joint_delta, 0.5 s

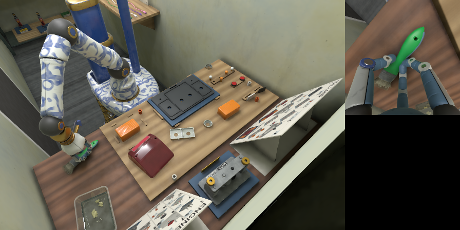R joints 78 28 28 105 -13 56 -64, 301 -346 776, -3 10 -99, 95 33 0, 9, tips 0 -25 146, 4 5 145, -6 4 145. Torso joints 363. Base. Camera 882 -289 1574, -49 37 -79, 63 78 -2

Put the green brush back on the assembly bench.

R500501499500499498500496t500509497i490492493m510494494 B500500500
